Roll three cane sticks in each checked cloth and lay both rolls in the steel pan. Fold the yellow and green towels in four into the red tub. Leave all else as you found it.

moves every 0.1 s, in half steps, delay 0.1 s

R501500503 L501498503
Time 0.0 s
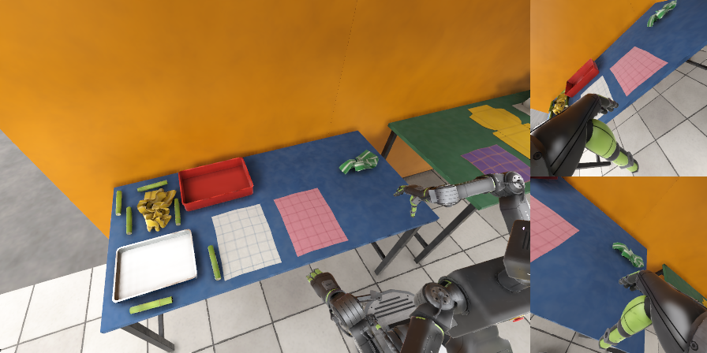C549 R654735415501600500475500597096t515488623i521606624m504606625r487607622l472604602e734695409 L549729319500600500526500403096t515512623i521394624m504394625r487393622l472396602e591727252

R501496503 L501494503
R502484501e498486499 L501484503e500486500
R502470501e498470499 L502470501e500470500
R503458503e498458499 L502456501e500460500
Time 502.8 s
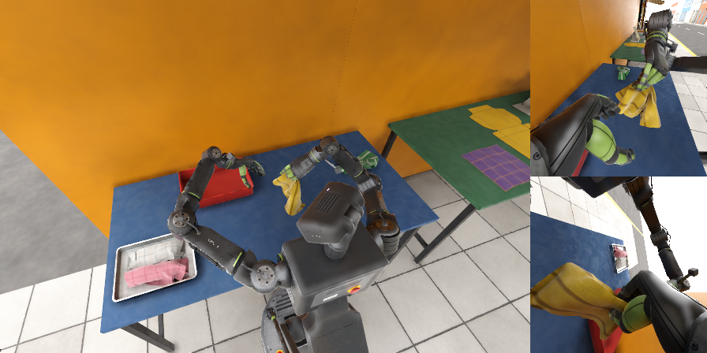C549 R528713437456583534434496425000t516532623i521547625m502547625r488547622l472586610e615723432 L486709433549579463438502421073t515497624i521409625m504409625r488409621l472407608e430686361

R503472486511482511500 L490482532488488487500e515526534
R502474488509484510500 L490484531488488487500e514524529
R502478490508488507500 L492486525490490487500e513520522
R501482492507490505500 L495488517493492491500e511516521
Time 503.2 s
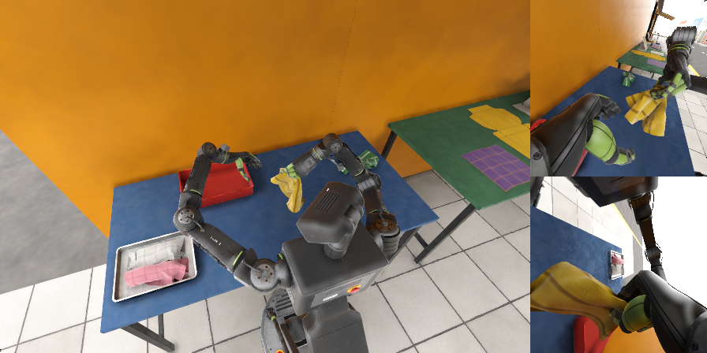C549 R528707435446577534445498417000t516532623i521547625m502547625r488547622l472586610e614721433 L484705441561569461446501416073t515497624i521409625m504409625r488409621l472407608e433690367

R500486494505492504500 L498490512496496494500e511512517
R501492496
L502498501
hold
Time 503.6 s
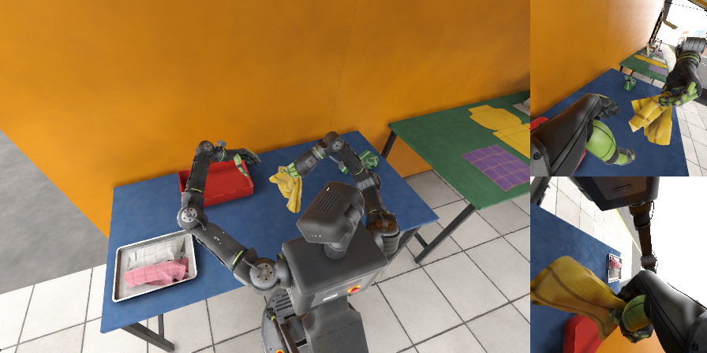C549 R527704434442574534449499414000t516532623i521547625m502547625r488547622l472586610e614721433 L483704444566564461449500414073t515497624i521409625m504409625r488409621l472407608e435693370

hold
hold
hold
hold
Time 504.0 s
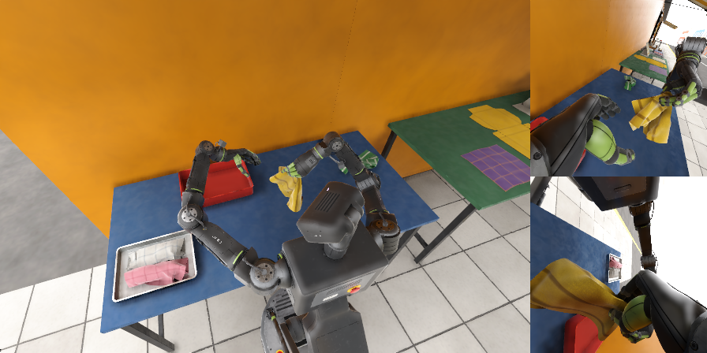C549 R527704434442574534449499414000t516532623i521547625m502547625r488547622l472586610e614721433 L483704444566564461449500414073t515497624i521409625m504409625r488409621l472407608e435693370

hold
hold
L503496497
R503498497
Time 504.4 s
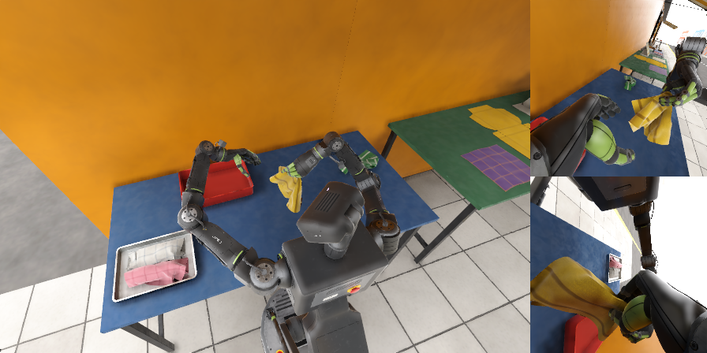C549 R527705434442574534449499414000t516532623i521547625m502547625r488547622l472586610e614721433 L483704444566564461449500414073t515497624i521409625m504409625r488409621l472407608e435693370

hold
hold
hold
hold
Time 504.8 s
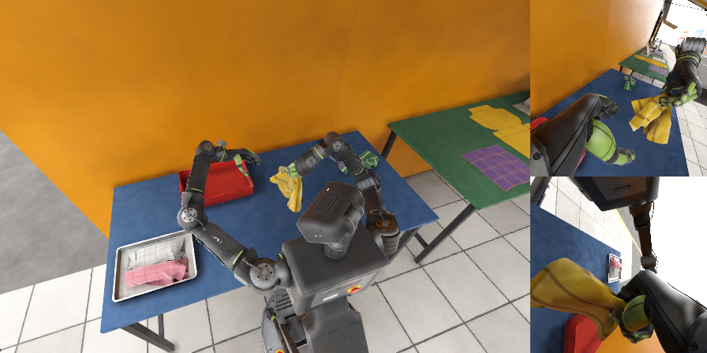C549 R528705434442574534449499414000t516532623i521547625m502547625r488547622l472586610e614721433 L483703444566564461449500414073t515497624i521409625m504409625r488409621l472407608e435693370

hold
hold
hold
hold
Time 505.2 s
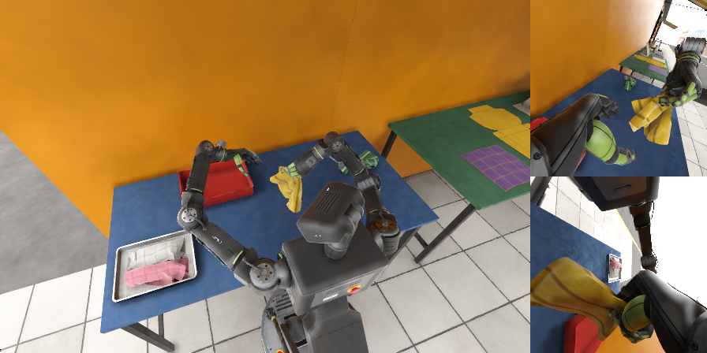C549 R528705434442574534449499414000t516532623i521547625m502547625r488547622l472586610e614721433 L483703444566564461449500414073t515497624i521409625m504409625r488409621l472407608e435693370

hold
hold
hold
hold
hold
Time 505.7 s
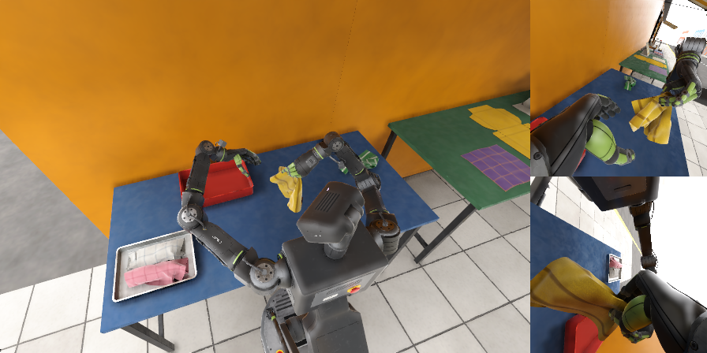C549 R527705434442574534449499414000t516532623i521547625m502547625r488547622l472586610e614721433 L483703444566564461449500414073t515497624i521409625m504409625r488409621l472407608e435693370

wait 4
L511494500499498502500t500507500i500493500m500493500r500493500l500494498
L523490502501498503500
L536484506504500506500
L544482509503500508500
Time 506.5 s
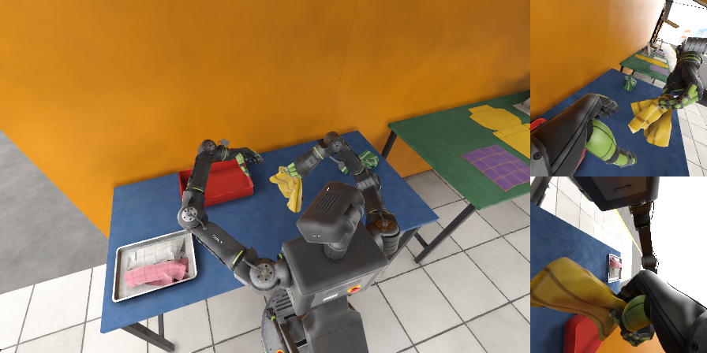C549 R527705434442574534449499414000t516532623i521547625m502547625r488547622l472586610e614721433 L486702444565565462450500414085t515503624i521403626m504403625r487403622l473404607e435692370

R503498499 L549484511503500508500
L550488509504500506500
L551492507504500506500
L552496505506500507500
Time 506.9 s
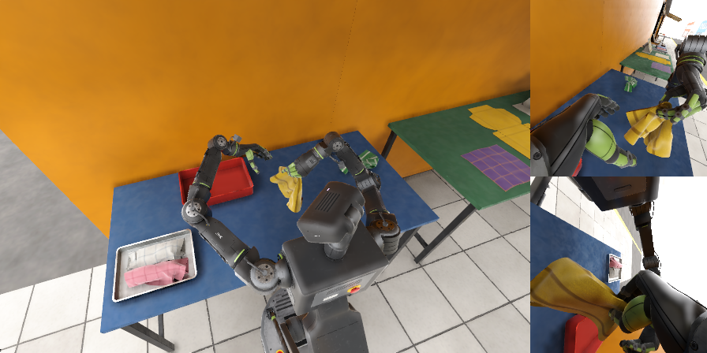C549 R528705434442574534449499414000t516532623i521547625m502547625r488547622l472586610e614721433 L496700447562570463449499414087t515504624i521402626m504402625r487402621l473404606e438689374

L551498501504500506500e512482507
L549500495504500506500e510484506
L544502491504500506500
L538502491
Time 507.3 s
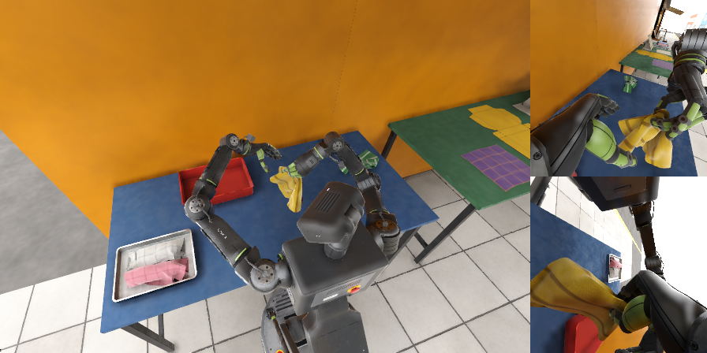C549 R528705434442574534449499414000t516532623i521547625m502547625r488547622l472586610e614721433 L508700447558574466449500414087t515504624i521402626m504402625r487402621l473404606e441686376

L527502491501500503500
L517502494
L510500495
L505498498502500501500
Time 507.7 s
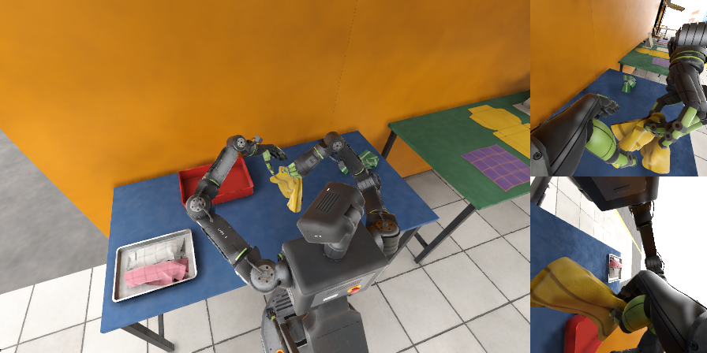C549 R528705434442574534449499414000t516532623i521547625m502547625r488547622l472586610e614721433 L512701446557575466449499414087t515504624i521402626m504402625r487402621l473404606e442685376

L501498498
hold
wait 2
L504504495
L510510491
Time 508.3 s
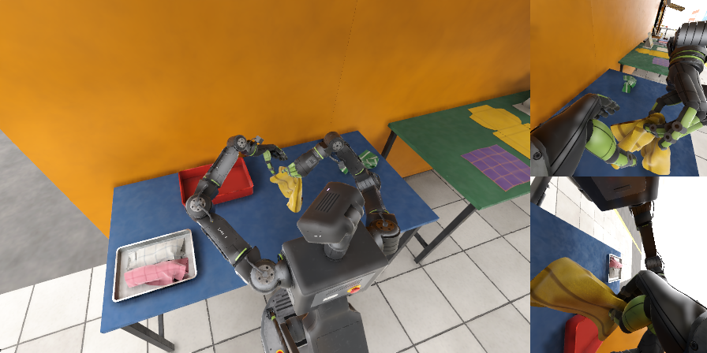C549 R528705434442574534449499414000t516532623i521547625m502547625r488547622l472586610e614721433 L512701447556576467449500414087t515504624i521402626m504402625r487402621l473404606e442685376

L513516488
L516520487
L518522486
L519522484
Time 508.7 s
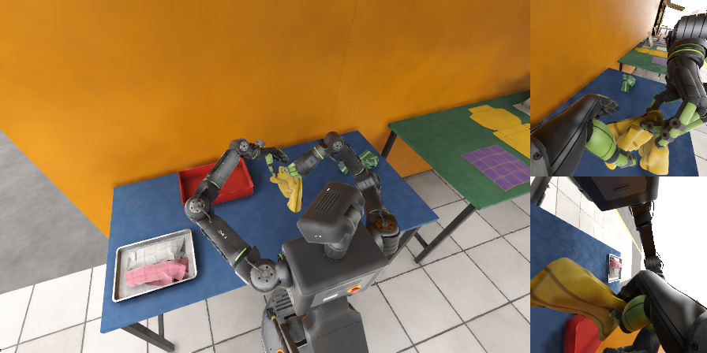C549 R528705434442574534449499414000t516532623i521547625m502547625r488547622l472586610e614721433 L515705444556576466449500414087t515504624i521402626m504402625r487402621l473404606e440688376

L517518485
L515516489
L512512492
L507508492
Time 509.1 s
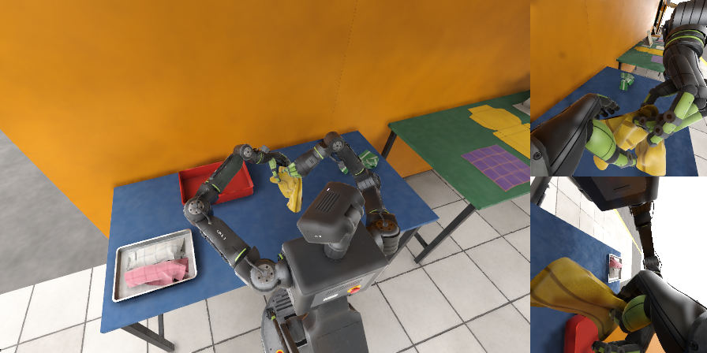C549 R528705434442574534449499414000t516532623i521547625m502547625r488547622l472586610e614721433 L519710442556576467449500414087t515504624i521402626m504402625r487402621l473404606e439689375

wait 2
L501498498
hold
Lt500495500i500504500m500505500r500505500l500505502
hold
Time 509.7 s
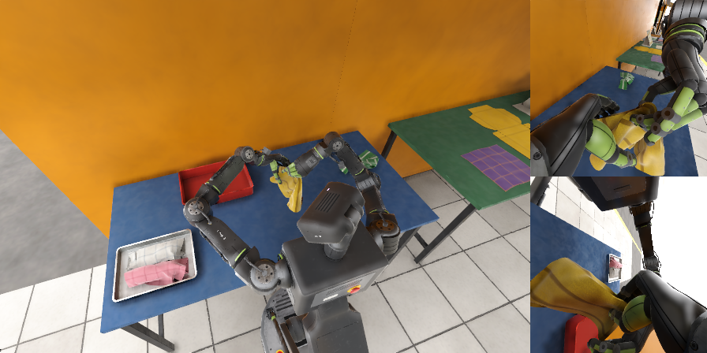C549 R528705434442574534449499414000t516532623i521547625m502547625r488547622l472586610e614721433 L519711442556576467449500414087t515504624i521402626m504402625r487402621l473404606e439689375

Lt500495500i500504500m500505500r500505500l500505502
Lt500495500i500504500m500505500r500505500l500506501
Lt500495500i500504500m500505500r500505500l500504500
Lt500495500i500504500m500505500r500505500l500503500
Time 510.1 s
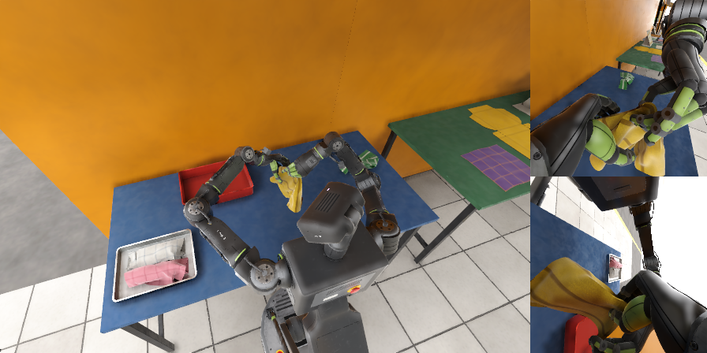C549 R528705434442574534449499414000t516532623i521547625m502547625r488547622l472586610e614721433 L519711442556576467449500414076t515499624i521407626m504408625r488408621l473411609e439689375

Lt500495500i500504500m500505500r500505500l499499499
Lt500495500i500504500m500505500r500505500l499497498
Lt500495500i500504500m500505500r500505500l499497498
Lt500496500i500504500m500505500r500505500l499493498
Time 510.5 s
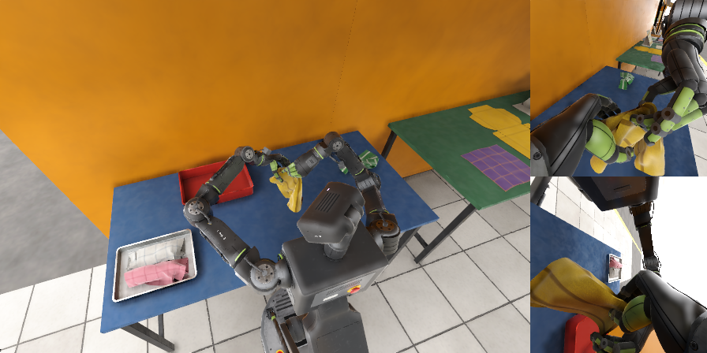C549 R528705434442574534449499414000t516532623i521547625m502547625r488547622l472586610e614721433 L519711442556576467449500414063t515492624i521413626m504415625r488415621l474417611e439689375

Lt500496500i500504500m500505500r500505500l499492498
Lt500496500i500505500m500505500r500505500
Lt500496500i500504500m500505500r500505500
Lt500496500i500505500m500505500r500505500
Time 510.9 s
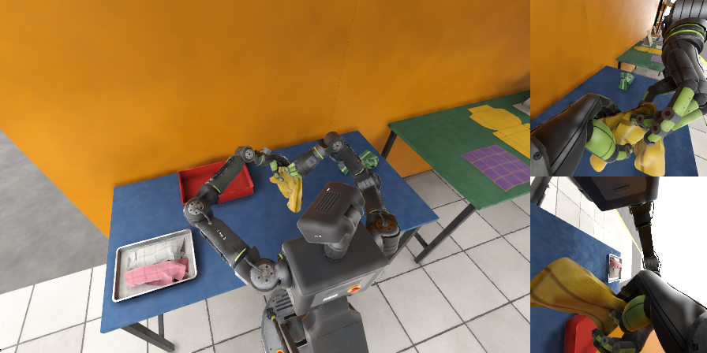C549 R528705434442574534449499414000t516532623i521547625m502547625r488547622l472586610e614721433 L519711442556576467449500414054t515488624i521418626m504421625r488420621l473411609e439689375

Lt500496500i500505500m500505500r500505500
Lt500496500i500505500m500505500r500505500
Lt500496500i500505500m500505500r500505500
Lt500502500i500506500m500505500r500505500
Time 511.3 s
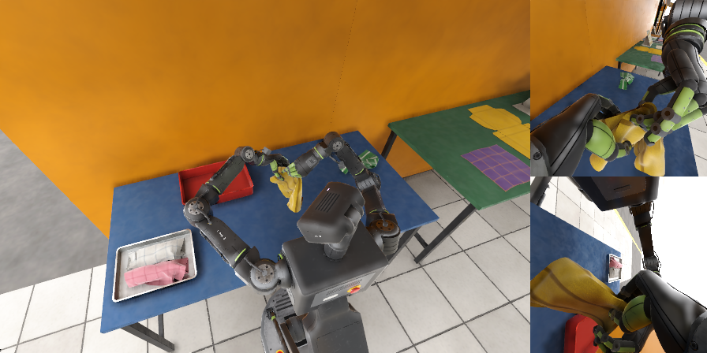C549 R528705434442574534449499414000t516532623i521547625m502547625r488547622l472586610e614721433 L519711442556576467449500414042t515483624i521424626m504427625r488427621l473410609e439689375

Li500506500m500505500r500505500
Li500506500m500505500r500505500
Li500506500m500505500r500505500
Li500506500m500505500r500505500
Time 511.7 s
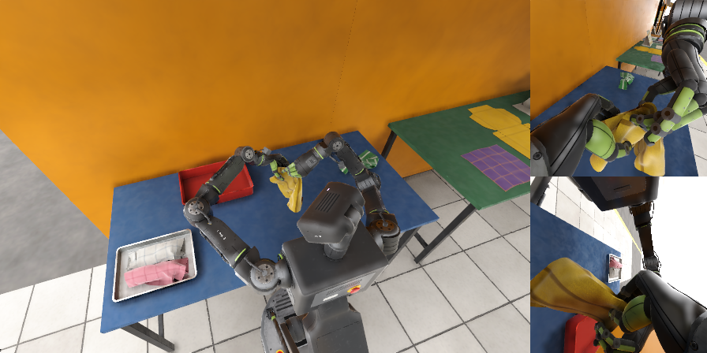C549 R528705434442574534449499414000t516532623i521547625m502547625r488547622l472586610e614721433 L519711442556576467449500414038t515485624i521431626m504433625r488433621l473410609e439689375

Li500506500m500505500r500505500
Li500506500m500505500r500505500
Li500506500m500505500r500505500
Li500506500m500505500r500505500
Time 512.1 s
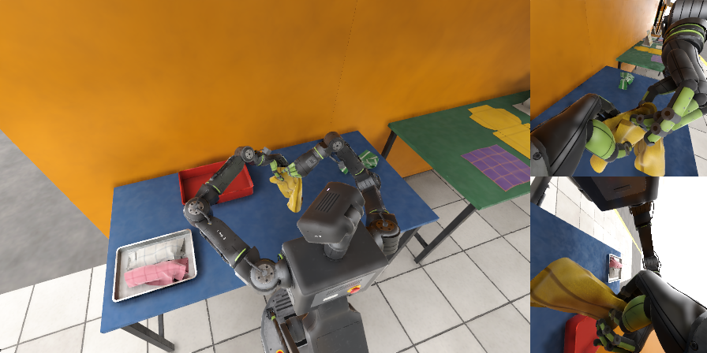C549 R528705434442574534449499414000t516532623i521547625m502547625r488547622l472586610e614721433 L519711442556576467449500414032t515485624i521438626m504439626r488438622l473410609e439689375

Li500506500m500505500r500505500
Li500506500m500505500r500505500
Li500507500m500506500r500505500
Li500507499m500506500r500505500
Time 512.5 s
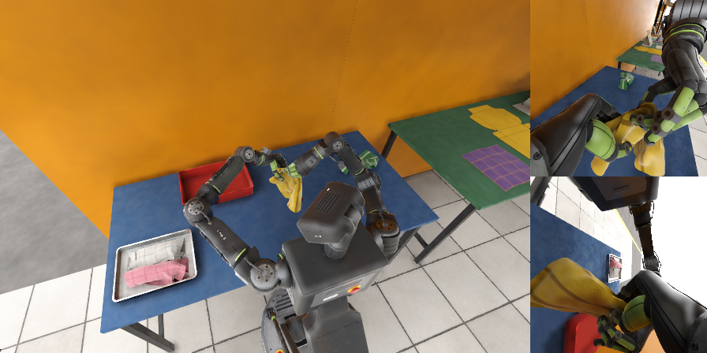C549 R528705434442574534449499414000t516532623i521547625m502547625r488547622l472586610e614721433 L519711442556576467449500414025t515485624i521445626m504446626r488445622l472410609e439689375

Li500507499m500506500r500505500
Lt500496500i500502499m500501499r500506500
Lt500486498i500505498m500502498
Lt500492500i500501500m500502500l500504500
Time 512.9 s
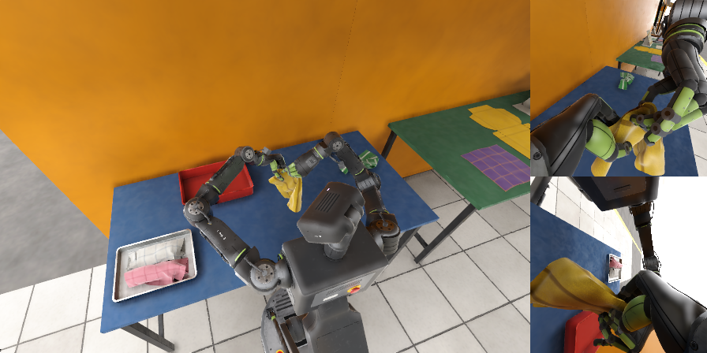C549 R528705434442574534449499414000t516532623i521547625m502547625r488547622l472586610e614721433 L519711442556576467449500414018t515485624i521452625m504451626r488450622l472410609e439689375

Lt500493500
Lt500496501l500504500
Lt500494500l500505500
Lt500493500l500506500
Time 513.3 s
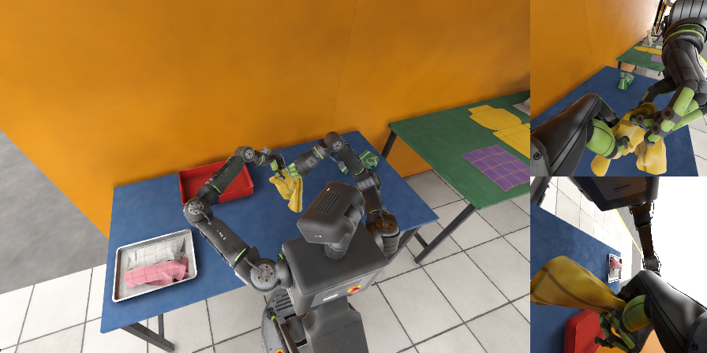C549 R528705434442574534449499414000t516532623i521547625m502547625r488547622l472586610e614721433 L519711442556576467449500414005t515474624i521455624m504453626r488453622l472414609e439689375

Lt500493500
Lt500493500l500505500
Lt500493500l500505500
Lt500492500l500505500
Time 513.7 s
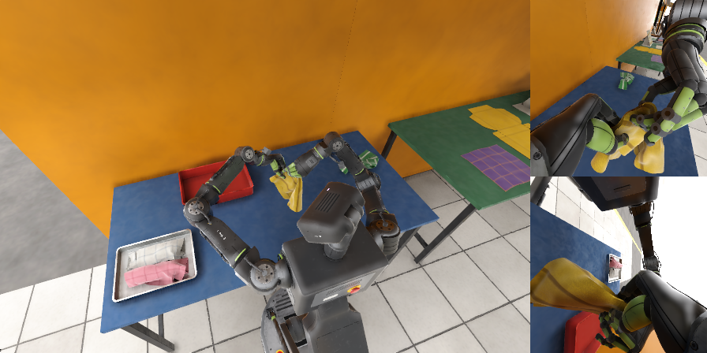C549 R528705434442574534449499414000t516532623i521547625m502547625r488547622l472586610e614721433 L519711442556576467449500414002t515469625i521453625m504453626r488453622l472421609e439689375

Lt501488497i500505498m500503498l500511500
Lt502475491i499512495m500507496l500521500
Lt504463483i497519491m501511494l500525500
Lt504461481i496519490m501511494
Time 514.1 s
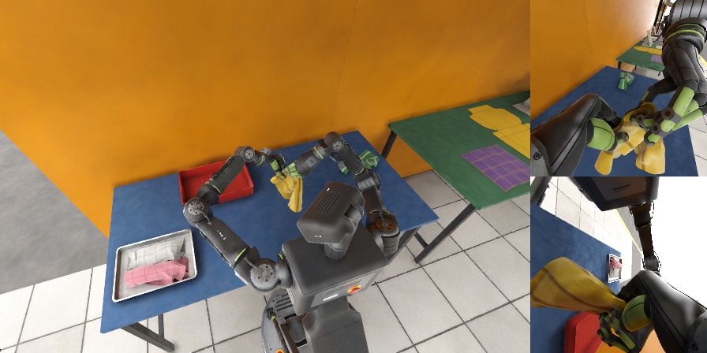C549 R528705434442574534449499414000t516532623i521547625m502547625r488547622l472586610e614721433 L519711442556576467449500414000t515467625i522452625m504452626r488453622l472433609e439689375

Li494518491
L501498498i496519490
Lt504464482
hold
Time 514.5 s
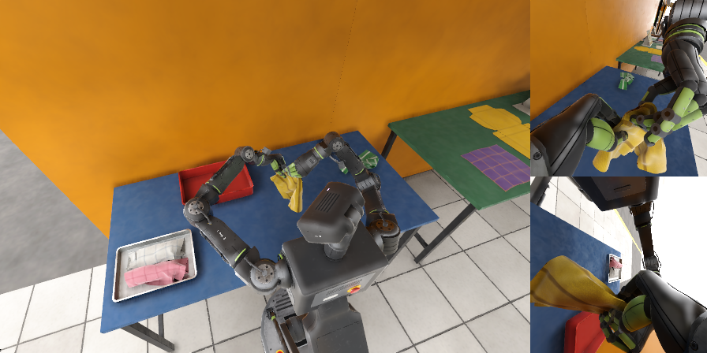C549 R528705434442574534449499414000t516532623i521547625m502547625r488547622l472586610e614721433 L519711442556576467449500414000t516465625i522451625m505453626r488453622l472451609e439689375

hold
hold
hold
hold
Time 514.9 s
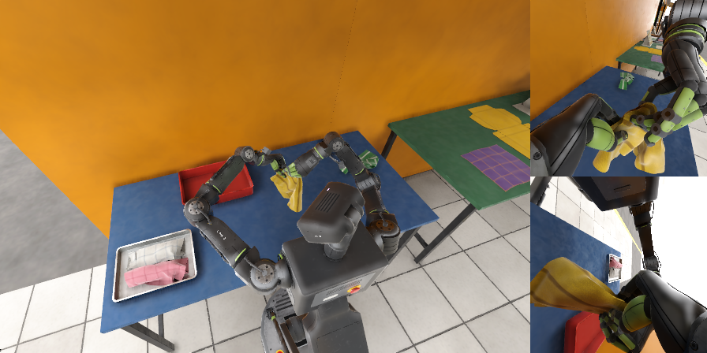C549 R528705434442574534449499414000t516532623i521547625m502547625r488547622l472586610e614721433 L519711442556576467449500414000t516465625i521451625m506453626r488453622l472451609e439689375

hold
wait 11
Rt502527489i498485493m502494496r499503500l500499500
Rt500510497i500504500m501508500r499513502l500498500
Rt499489501i500525502m501526501r498528501
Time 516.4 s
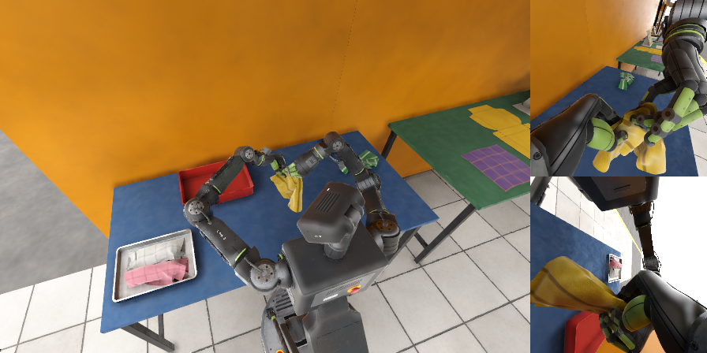C549 R528705434442574534449499414001t516532623i521547625m502547625r487548622l472585610e614721433 L519711442556576467449500414000t516465625i521451625m506453626r488453622l472451609e439689375

Rt499481501i500528501m501530500r499527500
Rt499476502i499529499m501525500r500520499l501499499
Rt499487501i500515499m501513499r501507499
Rr501506499
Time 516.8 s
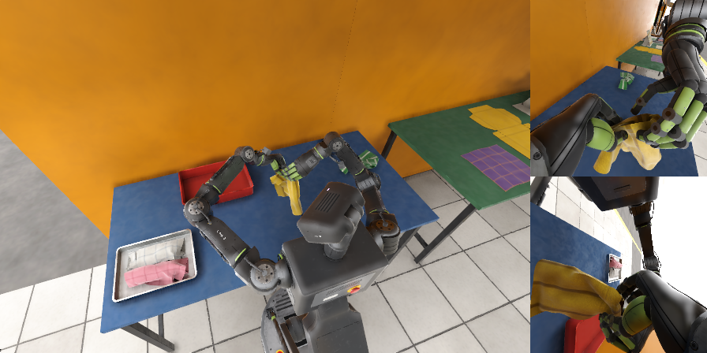C549 R528705434442574534449499414042t515517624i521574626m503575625r486575623l472584610e614721433 L519711442556576467449500414000t516465625i521451625m506453626r488453622l472451609e439689375

hold
Rt500501500
hold
hold
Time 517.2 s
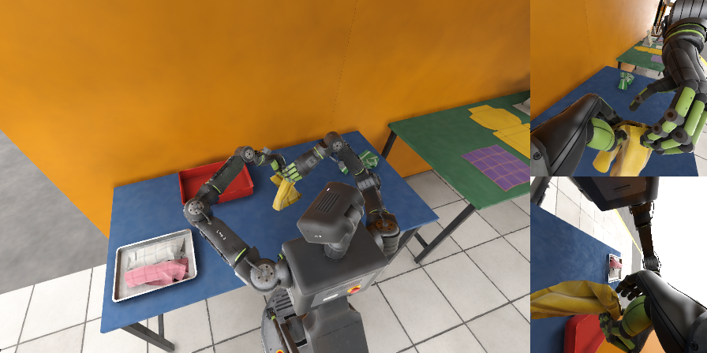C549 R528705434442574534449499414053t515513625i521581625m504580625r487581622l473583609e614721433 L519711442556576467449500414000t516465625i521451625m506453626r488453622l472451609e439689375

hold
hold
hold
hold
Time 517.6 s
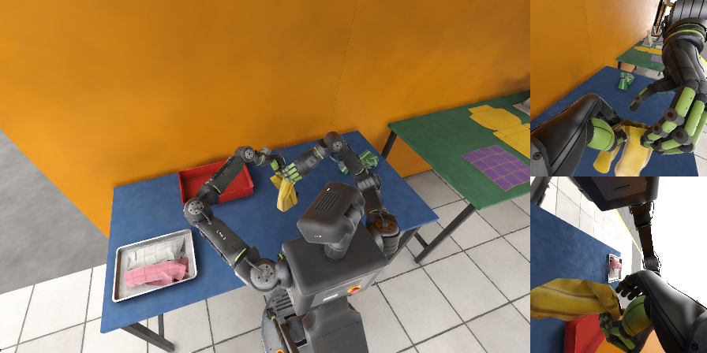C549 R528705434442574534449499414052t515513625i521581625m504580625r487581622l473583609e614721433 L519711442556576467449500414000t516465625i521451625m506453626r488453622l472451609e439689375

hold
hold
hold
R504492495
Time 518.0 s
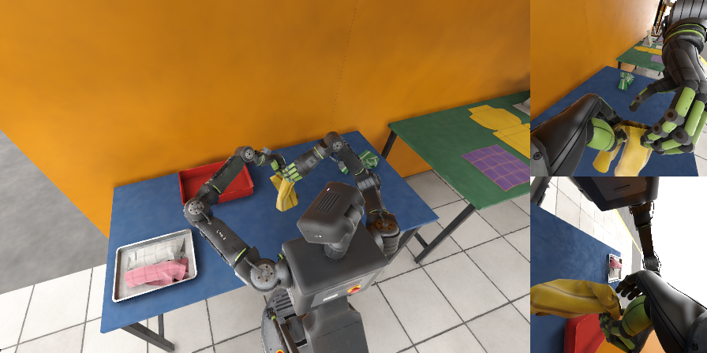C549 R528705434442574534449499414052t515513625i521581625m504580625r487581622l473583609e614721433 L519711442556576467449500414000t516465625i521451625m506453626r488453622l472451609e439689375

R510486491
R518478488
R522472487
R523470485
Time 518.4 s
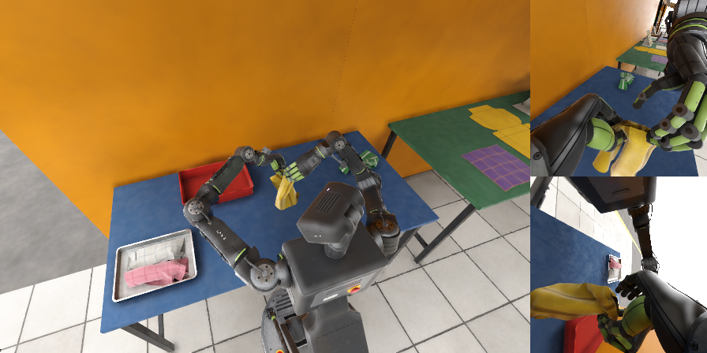C549 R530702433442574534449499414052t515513625i521581625m504580625r487581622l473583609e615720433 L519711442556576467449500414000t516465625i521451625m506453626r488453622l472451609e439689375

R523470485
R523470485
R523470485
R521470485
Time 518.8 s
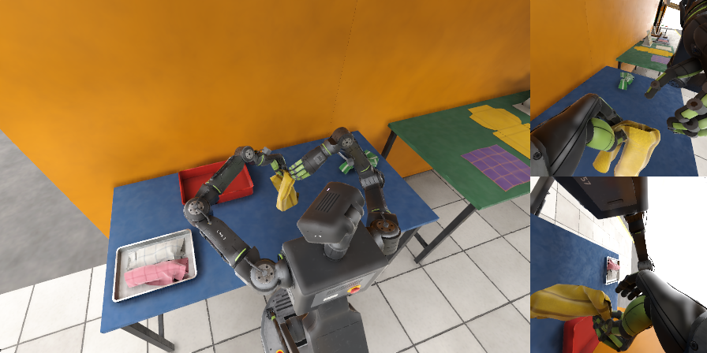C549 R534696430442574534449500414052t515513625i521581625m504580625r487581622l473583609e617716433 L519711442556576467449500414000t516465625i521451625m506453626r488453622l472451609e439689375

R520472486
R513482490
hold
R501498498
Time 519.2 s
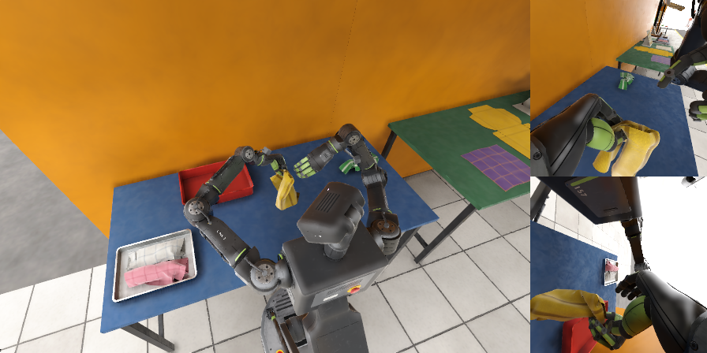C549 R538691428442574534449499414052t515513625i521581625m504580625r487581622l473583609e618713434 L519711442556576467449500414000t516465625i521451625m506453626r488453622l472451609e439689375

hold
hold
hold
hold
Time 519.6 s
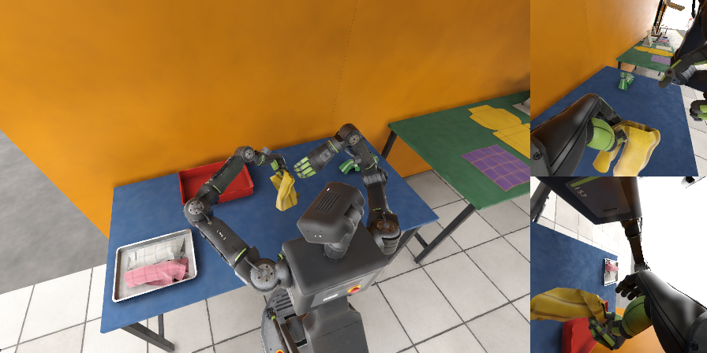C549 R538691428442574534449499414052t515513625i521581625m504580625r487581622l473583609e618713434 L519711442556576467449500414000t516465625i521451625m506453626r488453622l472451609e439689375

hold
hold
hold
hold
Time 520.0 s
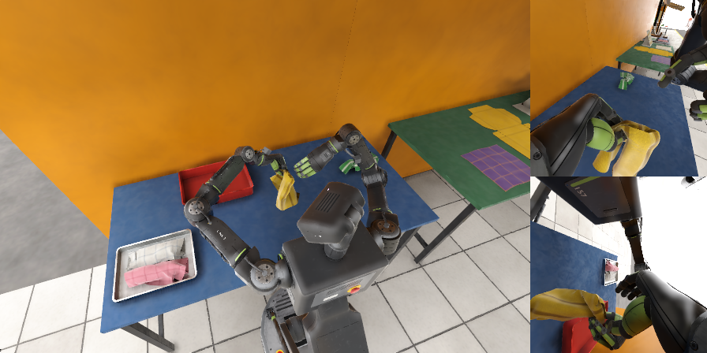C549 R538691428442574534449499414052t515513625i521581625m504580625r487581622l473583609e618713434 L519711442556576467449500414000t516465625i521451625m506453626r488453622l472451609e439689375

hold
hold
hold
hold
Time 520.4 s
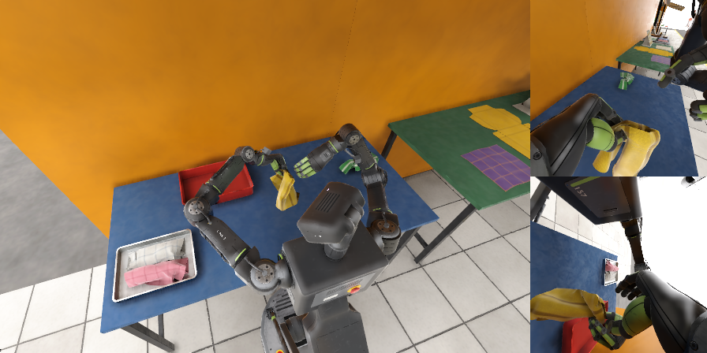C549 R538691428442574534449499414052t515513625i521581625m504580625r487581622l473583609e618713434 L519711442556576467449500414000t516465625i521451625m506453626r488453622l472451609e439689375

hold
hold
hold
hold
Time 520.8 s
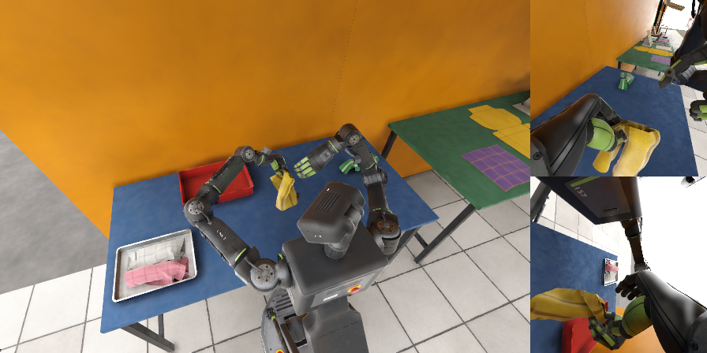C549 R538691428442574534449499414052t515513625i521581625m504580625r487581622l473583609e618713434 L519711442556576467449500414000t516465625i521451625m506453626r488453622l472451609e439689375

hold
hold
hold
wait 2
R510498495496504499500 L497498497501496503500
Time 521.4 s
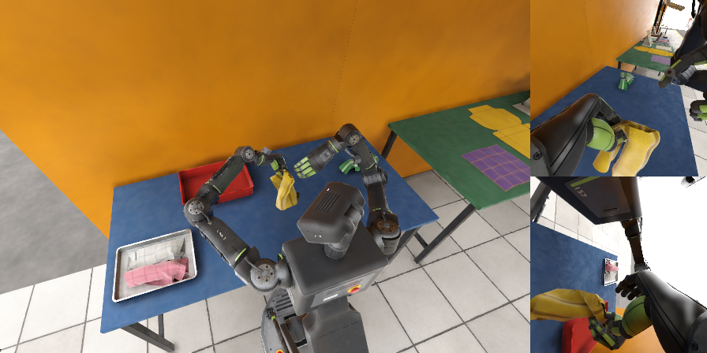C549 R538691428442574534449499414052t515513625i521581625m504580625r487581622l473583609e618713434 L519711442556576467449500414000t516465625i521451625m506453626r488453622l472451609e439689375

R523498496493508497500 L491496496502494505500e494484489
R538498496489512496500 L483496495505490508500
R547496495487516495500 L478496496506488513500
R549496495483518493500 L478496496507488516500
